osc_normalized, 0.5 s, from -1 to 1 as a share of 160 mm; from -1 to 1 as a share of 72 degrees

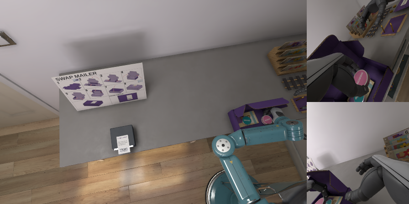R 508 -271 953, 11 93 -34, 99 -12 0, 64, tips 15 7 124, 21 86 125, 4 86 126. L 473 -82 906, 0 0 -100, -88 48 0, 40, tips 16 -17 124, 21 -74 125, 4 -72 125. Base. Camera 412 571 1812, 34 -11 -93, -30 -95 0

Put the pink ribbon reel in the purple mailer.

[0.018, 0.025, -0.004, 0.000, 0.000, 0.000, -0.05, 0.000, 0.053, 0.000, -0.001, -0.057, -0.001, 0.000, -0.053, 0.000, 0.059, -0.009, -0.063, 0.000, 0.000, 0.010, 0.46, 0.000, 0.000, 0.000, 0.000, 0.000, 0.000, 0.000, 0.000, 0.000, 0.000, 0.000, 0.000]
